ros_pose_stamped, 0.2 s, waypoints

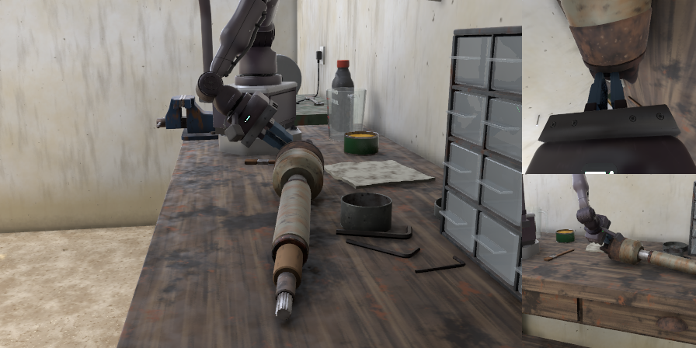R 229 -360 976, 72 33 -61, -59 -16 -79, 9. Camera 626 -1290 1169, -42 87 -25, 90 43 -2
pose: {position: {x: 0.2286, y: -0.3597, z: 0.9758}, orientation: {x: -0.728, y: 0.524, z: -0.219, w: 0.384}}
gripper: {position: 0.0091}

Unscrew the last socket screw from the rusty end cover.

pose: {position: {x: 0.2302, y: -0.3583, z: 0.9758}, orientation: {x: -0.766, y: 0.547, z: -0.157, w: 0.299}}
gripper: {position: 0.0002}
